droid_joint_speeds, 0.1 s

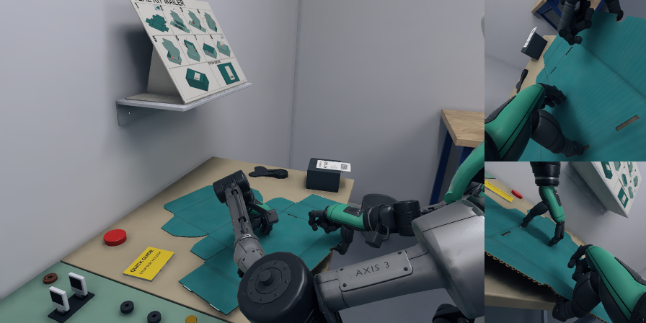R joints 28 34 -71 129 -28 -85 74, 400 -29 31, 44 -1 -90, 90 1 44, 31, tips 16 15 108, 16 77 108, 7 44 74, -10 40 66, -22 39 60. L joints 57 33 -58 82 83 -63 -60, 540 69 18, 20 -1 -98, -1 100 -1, 85, tips 15 4 124, 20 -96 125, 4 -96 126, -12 -97 122, -28 -98 106. Torso joints 291. Base. Camera 66 636 521, 63 -69 -37, -74 -68 1

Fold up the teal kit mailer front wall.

[0.15, -0.07, 0.20, -0.01, 0.31, -0.04, -0.21, 0.70, 0.000, 0.000, 0.000, 0.000, 0.000, 0.000, 0.000, 0.000, 0.000, 0.000, 0.000, 0.000, 0.000, 0.000, 0.000, 0.00, 0.00, 0.00, 0.00, 0.00, 0.00, 0.00, 0.15, 0.000, 0.000, 0.000, 0.000, 0.000, 0.000, 0.000, 0.000, 0.000, 0.000, 0.000, 0.000, 0.000, 0.000, 0.000, 0.000, 0.000, 0.000, 0.00]
